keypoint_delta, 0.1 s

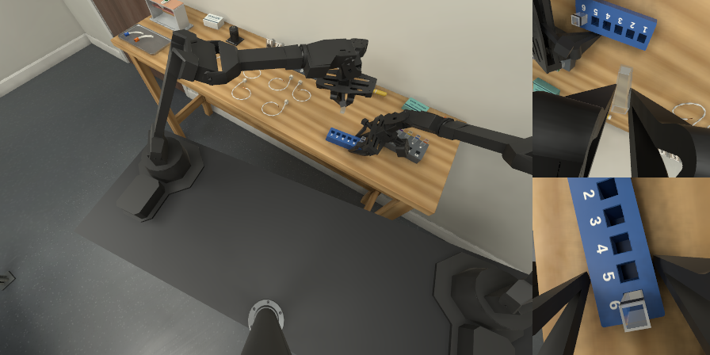R 314 654 464, -41 89 20, 47 1 88, 60. L 239 504 515, 31 92 23, -87 18 46, 12. Camera 1486, 0 89 45, 100 0 0

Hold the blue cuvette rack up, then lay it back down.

R500500501509500519491499483 L500500500504500498496501502
